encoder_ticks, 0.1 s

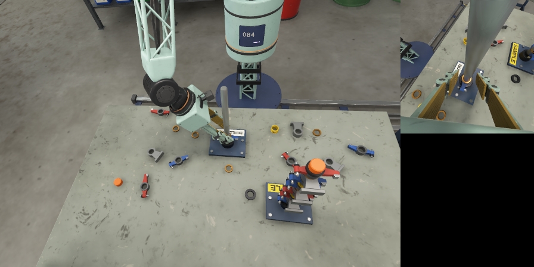R joints 19 53 106 36 45 25, 702 -88 106, -13 48 -86, 97 26 0, 58. Torso joints 162. Camera 1156 -19 837, -51 -19 -84, -14 98 -14
2269,2655,3249,2453,2563,2330,58,162

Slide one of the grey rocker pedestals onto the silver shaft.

2289,2648,3223,2421,2596,2345,58,162
